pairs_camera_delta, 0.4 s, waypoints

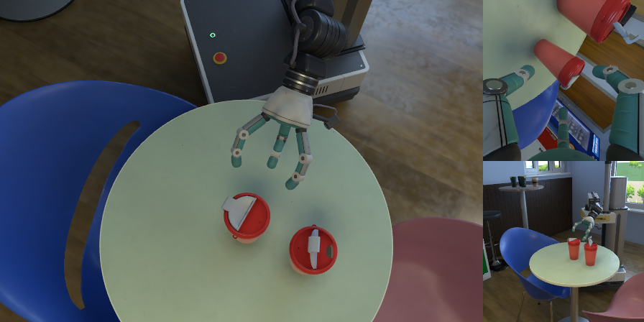R 47 12 833, -33 91 25, -22 18 -96, 100, tips 0 -58 146, 50 29 146, -50 28 146. Camera 1636, -1 -34 -94

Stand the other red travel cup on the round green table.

position x=+0 y=-3 z=-9 rotation rx=+0.2 ry=-0.1 rz=-0.1 grip=+1 thumb thumb_x=+0 thumb_y=+0 thumb_z=+0 index index_x=+0 index_y=+0 index_z=+0 middle middle_x=+0 middle_y=+0 middle_z=+0
